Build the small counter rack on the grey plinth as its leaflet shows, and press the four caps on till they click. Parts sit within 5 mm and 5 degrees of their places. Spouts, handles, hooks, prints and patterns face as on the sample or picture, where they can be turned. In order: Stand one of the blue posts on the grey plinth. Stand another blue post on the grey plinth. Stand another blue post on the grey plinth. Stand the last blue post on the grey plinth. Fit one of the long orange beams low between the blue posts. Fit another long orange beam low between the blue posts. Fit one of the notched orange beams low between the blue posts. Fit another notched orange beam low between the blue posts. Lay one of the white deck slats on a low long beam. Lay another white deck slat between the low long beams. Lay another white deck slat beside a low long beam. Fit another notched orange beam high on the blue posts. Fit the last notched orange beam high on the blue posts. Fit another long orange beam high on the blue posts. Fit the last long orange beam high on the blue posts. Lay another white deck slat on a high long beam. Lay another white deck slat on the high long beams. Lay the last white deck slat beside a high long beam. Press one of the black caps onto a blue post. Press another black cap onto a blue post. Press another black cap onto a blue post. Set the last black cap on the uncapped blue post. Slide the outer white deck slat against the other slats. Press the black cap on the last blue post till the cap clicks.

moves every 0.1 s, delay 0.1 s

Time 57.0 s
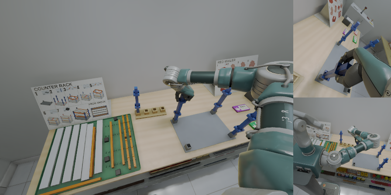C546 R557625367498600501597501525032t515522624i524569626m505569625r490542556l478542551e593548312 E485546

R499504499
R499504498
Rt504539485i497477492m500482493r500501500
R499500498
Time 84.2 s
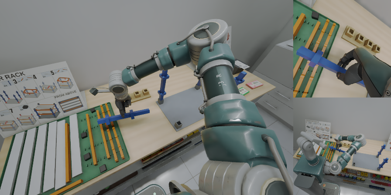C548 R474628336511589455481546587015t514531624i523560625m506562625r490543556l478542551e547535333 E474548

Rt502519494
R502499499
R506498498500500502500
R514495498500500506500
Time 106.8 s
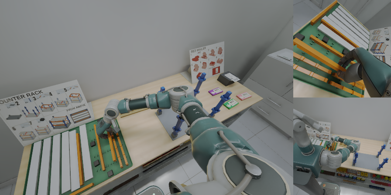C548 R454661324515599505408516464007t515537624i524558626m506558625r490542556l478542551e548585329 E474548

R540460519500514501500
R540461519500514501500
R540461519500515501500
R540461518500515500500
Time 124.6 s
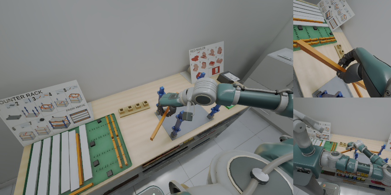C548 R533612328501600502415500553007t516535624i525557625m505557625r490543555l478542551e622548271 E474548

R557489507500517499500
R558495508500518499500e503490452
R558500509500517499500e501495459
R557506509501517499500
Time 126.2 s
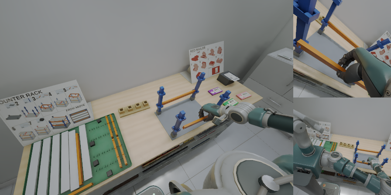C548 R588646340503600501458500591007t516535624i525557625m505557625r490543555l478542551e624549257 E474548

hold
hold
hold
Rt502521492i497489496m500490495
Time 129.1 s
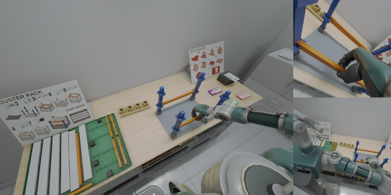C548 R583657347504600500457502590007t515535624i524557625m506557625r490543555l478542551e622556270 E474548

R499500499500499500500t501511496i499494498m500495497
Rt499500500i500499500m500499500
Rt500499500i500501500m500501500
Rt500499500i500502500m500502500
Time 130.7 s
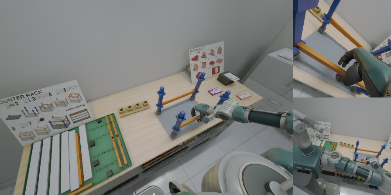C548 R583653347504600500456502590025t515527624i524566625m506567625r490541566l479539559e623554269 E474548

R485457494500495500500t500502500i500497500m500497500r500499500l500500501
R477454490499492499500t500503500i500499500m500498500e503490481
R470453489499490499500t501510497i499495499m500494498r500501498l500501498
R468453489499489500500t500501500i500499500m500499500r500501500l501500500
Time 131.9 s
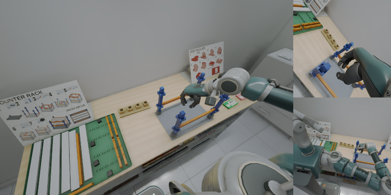C548 R554609337505600499427504568017t515531624i524563625m506563625r490540566l479539560e624551261 E474548

R457501485498485499500
R458503485499486499500
R462509486499487499500
R465517487499487499500
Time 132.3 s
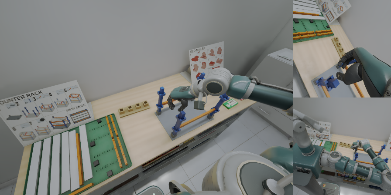C548 R537611330507600498414507550017t515531624i524563625m506563625r490540566l479539560e621551275 E474548

R463525486499486500500
R459531484499485499500
R456533483499485499500
R455534483499484499500
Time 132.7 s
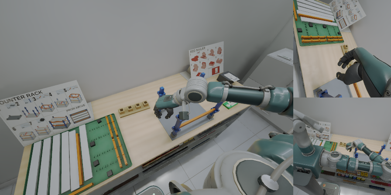C548 R523621325509600498406509534017t515531624i524563625m506563625r490540566l479539560e617553287 E474548

R455534483500484499500
R455534483500484499500
R456533483500484499500e461519542
R457533482499484499500
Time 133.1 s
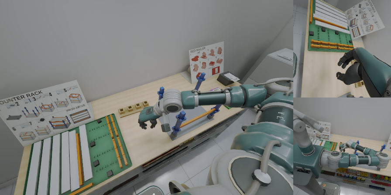C548 R504637318511599500401511509017t515531624i524563625m506563625r490540566l479539560e599563311 E474548

R456533483500484499500
R456534482500485499500
R456534482500484499500
R457534482500484498500
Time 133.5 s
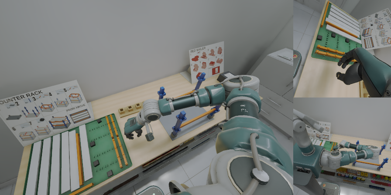C548 R489649313513599501401513489017t515531624i524563625m506563625r490540566l479539560e585570321 E474548

R457533483501484498500
R457533482501484499500e444522513
R458532483500485499500e446519509
R462531484500487499500e450518504
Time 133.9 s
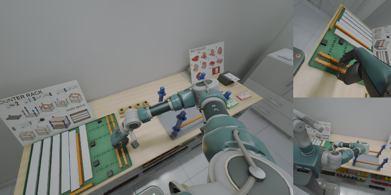C548 R472663306515599505407516467017t515531624i524563625m506563625r490540566l479539560e562580328 E474548

R471526488501490500500
R484520493501494500500
R495512497
hold
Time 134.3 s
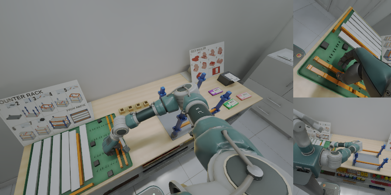C548 R462673302516599507412517455017t515531624i524563625m506563625r490540566l479539560e546587329 E474548

hold
R499499499
hold
R499502499
R500505499
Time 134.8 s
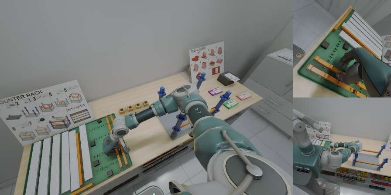C548 R462673302515599507412517455017t515531624i524563625m506563625r490540566l479539560e546587329 E474548

R501510499
R501516499
R500518499
R499514498
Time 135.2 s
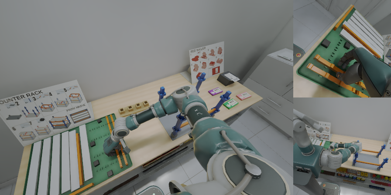C548 R462679303515599507412517455017t515531624i524563625m506563625r490540566l479539560e545590327 E474548

R499508499
hold
hold
hold
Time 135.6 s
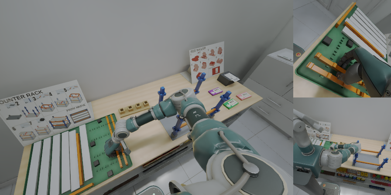C548 R462682303515599507412517455017t515531624i524563625m506563625r490540566l479539560e545591327 E474548

Rt500505500i500495500m500495500
hold
Rt500505500i500494500m500494500
Rt500499500m500494500
Rt501508497i499496498m500497498r500500499l500500499
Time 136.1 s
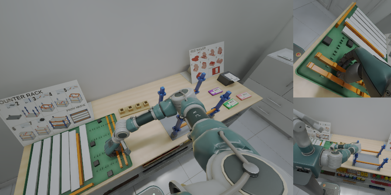C548 R462682303515599507412517455010t515534625i524559626m506559626r490540566l479539560e545591327 E474548

Rt502518494i498494497m499495496r500500497l500500497
Rt503525491i498492497m499492495l501500497
Rt503521492i498491496r500500497
R499498498i498489496m500490495r500500497l501501498
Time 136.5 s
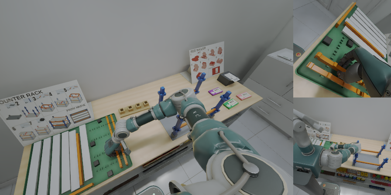C548 R462682303515599507412517455007t515537624i524558625m506558625r490540563l479539557e545591327 E474548

R499496498l500500498
R499491498t502519493r500500497l500500498
R500484499l500500498
R500478499r500501497l500501498
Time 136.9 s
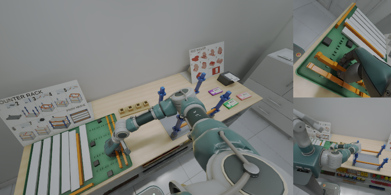C548 R462680302515599507412517455007t515537624i524558625m507558625r490540560l479540555e545591327 E474548

R500474499
R500479498r500501498l500501498e503487506
R500489498
R499497498
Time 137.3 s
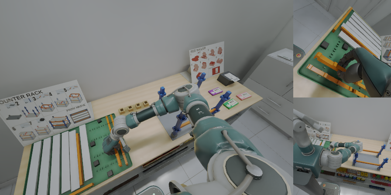C548 R462671303515599507412517456007t515536624i524558625m507558625r490541557l478541552e547585329 E474548

R499499499r499501499l500501499
hold
R500496500500501500500
R502491502500502500500
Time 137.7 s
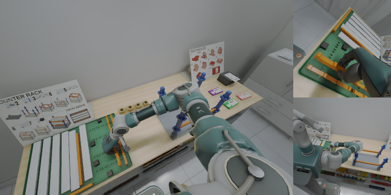C548 R462670303515599507412517456007t515536624i524558625m507558625r490542556l478542551e547585329 E474548

R506484508500506500500
R512478516500511500500
R517472524500516501500
R521468528500518501500
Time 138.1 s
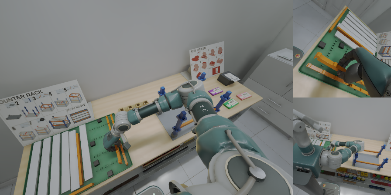C548 R466663307516599505408516466007t515536624i524558625m507558625r490542556l478542551e555581330 E474548

R522466530500520501500
R522466530500520500500
R521466530500520500500
R521466530500520501500e530479493
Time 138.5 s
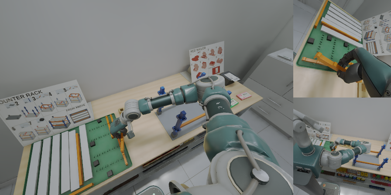C548 R474650320515599501401515493007t515536624i524558625m507558625r490542556l478542551e569573328 E474548

R522465530500521501500e528478492
R523466530500521500500
R523466529500520500500
R523465529501520501500
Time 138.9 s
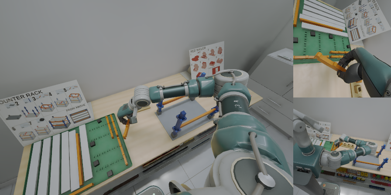C548 R482638331514599497403514518007t515536624i524558625m507558625r490542556l478542551e578567326 E474548

R525465527501520501500
R527466524500520500500
R528466523500520500500
R529465522500520500500
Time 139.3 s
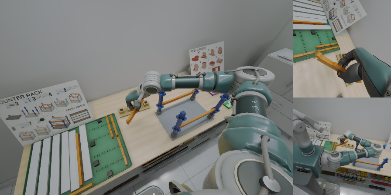C548 R493622344511599493413513548007t515536624i524558625m507558625r490542556l478542551e590560319 E474548

R529466522501520501500
R529469522501521501500
R529477522500521500500
R530485522500520500500
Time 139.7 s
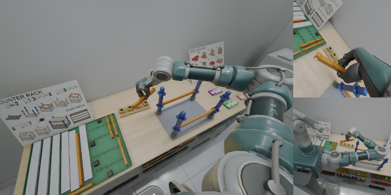C548 R505610354507599492431511572007t515536624i524558625m507558625r490542556l478542551e597556314 E474548

R530492522501520500500
R531496521501520500500i498490496m498489494r500501500
R532499518501520500500
R533499515501520500500
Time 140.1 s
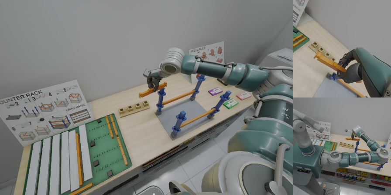C548 R516607362505599491451510586007t515536624i524558625m507558625r490542556l478542551e601555310 E474548

R535499514501521500500
R535498513501521500500
R535499512501520500500
R535499512501520499500
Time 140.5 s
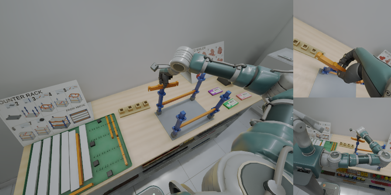C548 R530607369502600491478509597007t515536624i524558625m505558625r490543556l478542551e605555305 E474548

R536499512500520499500
R536499512501520500500
R535502512501520500500
R534507511501520499500m500490495
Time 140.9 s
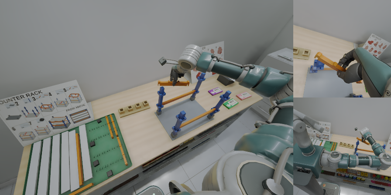C548 R545607374500600492506508599007t515536624i524558625m505558625r490543556l478542551e608555301 E474548

R534514509501519499500
R535520506501519500500
R536523504501520500500
R537524502501521499500
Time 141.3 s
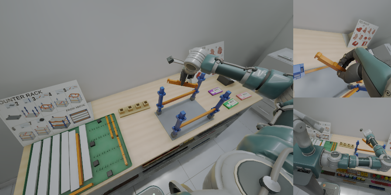C548 R559612379498600493533507594007t515536624i524558625m506558625r490543556l478542551e610555299 E474548

R537525502501521499500
R538524502501520500500
R538524502501520500500
R538524501501520499500
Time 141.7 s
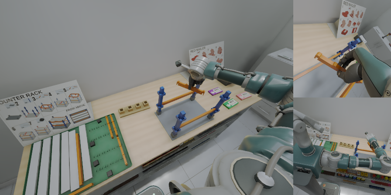C548 R574622381497600495559505580007t515536624i524558625m506558625r490543556l478542551e611556298 E474548

R537524501501521499500
R537524502500521499500
R535524502500519499500
R533523501500517499500e494502510
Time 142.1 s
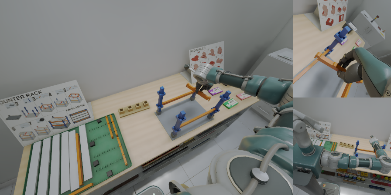C548 R592634382497600497582504557007t515536624i524558625m506558625r490543556l478542551e609558299 E474548

R528522501501513499500
R521522504501508499500
R515523503
R510518503
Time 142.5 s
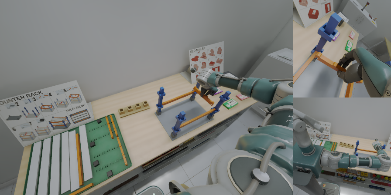C548 R603645384498600498590503543007t515536624i524558625m506558625r490543556l478542551e606560303 E474548

R506511502
hold
hold
hold
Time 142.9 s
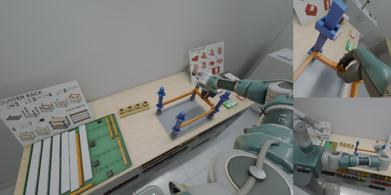C548 R605649385498600498590503544007t515536624i524558625m506558625r490543556l478542551e605561304 E474548

hold
hold
R500498498
hold
R500498498
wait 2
R502501498500503502500
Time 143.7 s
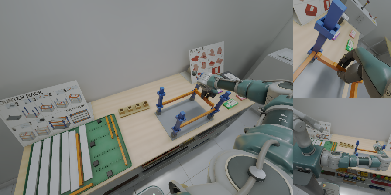C548 R605649385498600498590502544007t515536624i524558625m506558625r490543556l478542551e606561304 E474548

R504503497500506503500
R507505499501506503500
R508506501501504501500t501519493m500490496
R507505503
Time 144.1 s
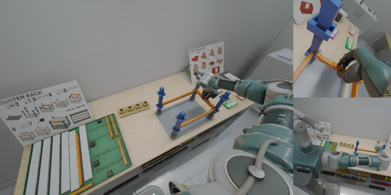C548 R607651385495600499593505538007t515536624i524558625m506558625r490543556l478542551e605562304 E474548

R504503503
R504500503500498500500
R506499503500497500500
R507499502500496500500
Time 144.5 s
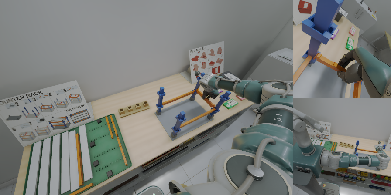C548 R610652387495600499592505539007t514536624i524557625m507559626r490543556l478542551e604563305 E474548

R506500500500495500500
R503502499500496500500
R501504498
R499506498
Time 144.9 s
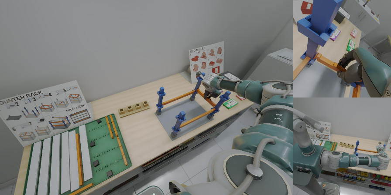C548 R612653388495600498590506543007t514536624i524557625m507558626r490543556l478542551e604563305 E474548

R499507498
R499507499
R500506499
R499504498
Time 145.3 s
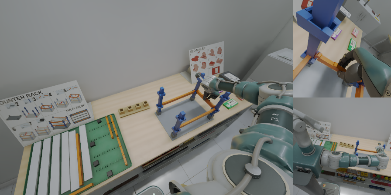C548 R612657388495600498590506543007t514536624i524558625m507558626r490543556l478542551e603565306 E474548

hold
R499499498
Rt503519493m499489494
hold
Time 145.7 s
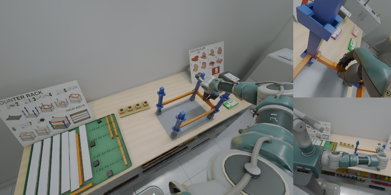C548 R612657388495600498590505543007t514536624i524557625m507558625r490543556l478542551e603565306 E474548

hold
hold
Rt501510497i499495499m499495498
Rt499500500i500499500m500499500
Rt500499500i500501500m500501500
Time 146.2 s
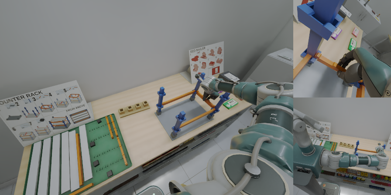C548 R612657388495600498590505543008t514535624i524558626m507558625r490543556l478542551e603565306 E474548

Rt500499500i500502500m500502500
Rt500499500i500502500m500502500
Rt500498500i500503500m500503500
Rt500493500i500507500m500507500r500499502l501498502
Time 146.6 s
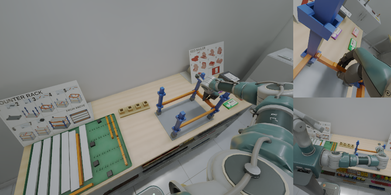C548 R612657388495600498590505543012t514533624i524560626m507561625r490543556l478542551e603565306 E474548

Rt501493500r500498506l500499503
Rr500499505l501498506
Rm499501500l500499504
Rr500500502l500500502
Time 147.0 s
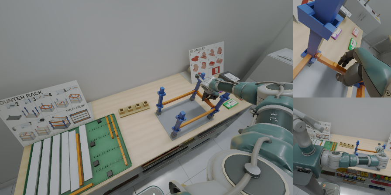C548 R612657388495600498590505543026t515526624i524567626m507567625r490541562l478540556e603565306 E474548

Rr500500502l500500502
R499495498r500500502
R500489498r500500502
R499477498500499500500l501500501
R497464498500498500500r500499501
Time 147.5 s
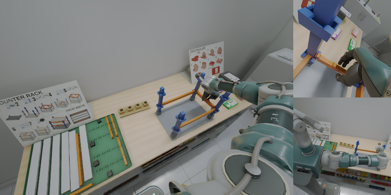C548 R612655388495600498590505543026t515526624i524567626m506567625r490541564l478540558e604564306 E474548

R490457497501495500500t500501500i500499500m500499500r500499502l500499501
R480461496501490499500t500507499i499496499m500497499r500499500
R470469496500485499500t500502500i500497500m500498500r500500501
R463478496500481500500t500504499i500498499m500498499
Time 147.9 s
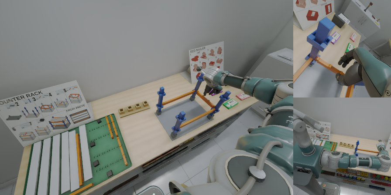C548 R608641387495600499587505550023t515528624i524565625m506566625r490540566l478539559e608559300 E474548

R461482496500480500500t501510497i499495499m500494498r500500498l501501498
R461484495500480500500t500501500i500499500m500499500r501500500l501500500
R461483494500480500500t500505499i500497500m500498500r500500499l501500499
R460483494500480500500t499495502i501502501m500502501r500500501l500500501
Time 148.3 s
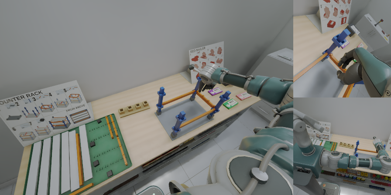C548 R593633386496600497570505571011t516536623i523561625m506561624r490540565l479539558e611557297 E474548

R460483495500480500500m500501501
R461484495500480500500
R461484494500480500500
R461484493500480500500
